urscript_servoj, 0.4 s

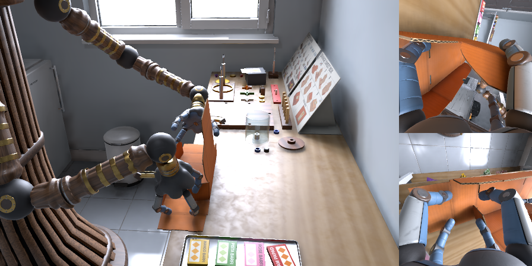R joints 66 23 -77 107 45 -97 -20, 603 -167 42, 9 40 -91, 71 62 34, 89, tips 0 -55 179, 55 0 179, 0 54 178, -55 0 178. L joints 69 52 -106 89 -54 56 -38, 607 109 99, 2 -94 -33, 82 -17 54, 195, tips 0 110 179, 109 0 175, 0 -109 179, -110 0 179. Torso joints 381. Base. Camera 798 -1160 799, -12 88 -45, 99 11 -3
servoj([1.1568, 0.4099, -1.3512, 1.8649, 0.7909, -1.6845, -0.3430]) # right
rq_move(138) # right
set_thumb([0.000, -0.055, 0.179]) # right
set_index([0.055, 0.000, 0.179]) # right
set_middle([0.000, 0.054, 0.178]) # right
set_ring([-0.055, 0.000, 0.178]) # right
servoj([1.2042, 0.9019, -1.8485, 1.5568, -0.9438, 0.9783, -0.6666]) # left
rq_move(0) # left
set_thumb([0.000, 0.110, 0.179]) # left
set_index([0.109, 0.000, 0.175]) # left
set_middle([0.000, -0.109, 0.179]) # left
set_ring([-0.110, 0.000, 0.179]) # left
set_torso([0.381])
set_base([0.000, 0.000, 0.0000])

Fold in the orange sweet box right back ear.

servoj([1.0930, 0.4387, -1.3181, 1.8349, 0.8232, -1.6974, -0.3209]) # right
rq_move(136) # right
set_middle([0.001, 0.055, 0.179]) # right
servoj([1.2014, 0.9039, -1.8532, 1.5489, -0.9418, 0.9765, -0.6493]) # left
set_index([0.132, -0.008, 0.167]) # left
set_middle([0.001, -0.110, 0.179]) # left
set_ring([-0.109, 0.000, 0.179]) # left
set_base([0.000, 0.000, 0.0001])
